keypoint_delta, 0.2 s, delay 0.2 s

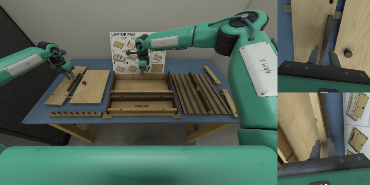R 24 441 528, 0 100 -1, 1 1 100, 20. L -478 457 487, 0 100 0, 100 0 -6, 29. Base. Head 0 52. Camera 505, 0 79 62, 100 0 0

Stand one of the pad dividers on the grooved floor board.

R563467497490501501510501499 L501499500 B500500500
